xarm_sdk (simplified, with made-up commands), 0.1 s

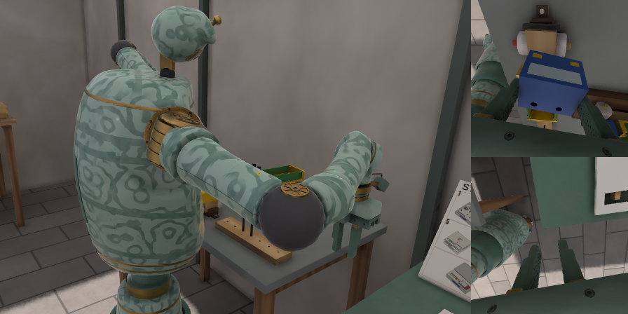R 400 -330 221, 0 0 -100, 50 -86 0, 26. L 175 508 168, 8 -34 -94, 98 21 0, 76. Base. Camera -21 -1001 658, 24 92 -31, 97 -24 4
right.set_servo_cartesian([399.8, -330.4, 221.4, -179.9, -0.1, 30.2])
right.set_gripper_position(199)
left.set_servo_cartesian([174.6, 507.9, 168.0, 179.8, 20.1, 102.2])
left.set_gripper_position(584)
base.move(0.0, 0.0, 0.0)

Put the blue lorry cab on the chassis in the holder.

right.set_servo_cartesian([400.0, -330.5, 221.3, -179.9, -0.1, 30.2])
left.set_servo_cartesian([153.8, 505.5, 166.6, 179.8, 20.1, 111.7])
left.set_gripper_position(507)
base.move(0.2, 0.0, 0.0)
